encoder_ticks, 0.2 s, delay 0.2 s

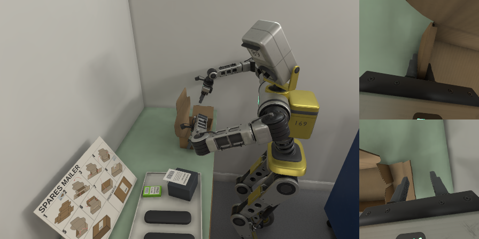R joints 99 76 -108 99 84 -60 17, 482 -410 926, 36 4 -93, 13 -99 1, 50. L joints 68 9 -95 86 47 -79 86, 467 -24 800, 36 2 -93, 5 -100 0, 10. Torso joints 408. Base. Camera 155 1002 1641, 28 -81 -52, -95 -30 -5
3174,2918,814,3176,3000,1367,2243,50,2817,2147,972,3023,2582,1151,3032,10,408,0,0,2048

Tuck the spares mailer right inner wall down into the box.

3120,2888,772,3114,2988,1467,2275,50,2809,2143,962,3014,2564,1163,3040,9,409,0,0,2048
